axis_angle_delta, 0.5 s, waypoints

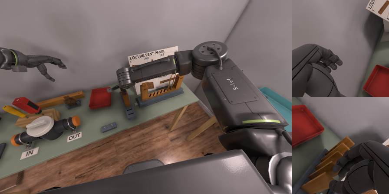R 526 47 989, -3 -1 -100, 97 23 -3, 13, tips 13 26 104, 20 52 105, 6 52 105, -8 34 56, -18 33 50. L 563 328 1141, 16 -8 -98, -89 42 -18, 66, tips 12 0 104, 18 -78 106, 3 -79 105, -11 -79 102, -23 -80 90. Base. Head -10 52. Camera 129 -11 1431, 60 -11 -79, -18 -98 0

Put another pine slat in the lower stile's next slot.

right position: 0.4 0.1 -3.0; rotation: 0.36 -0.68 -0.64 0.3; thumb: 0.0 -0.1 0.0; middle: 0.0 0.0 0.0; little: 0.0 0.0 0.0
left position: 0.0 0.0 0.0; gripper: 6.6; thumb: 0.0 0.1 0.1; index: 0.0 0.0 0.0; middle: 0.0 -0.1 0.0; ring: 0.0 0.0 0.0; little: 0.0 0.0 0.0
base: 0.0 0.0 0.0
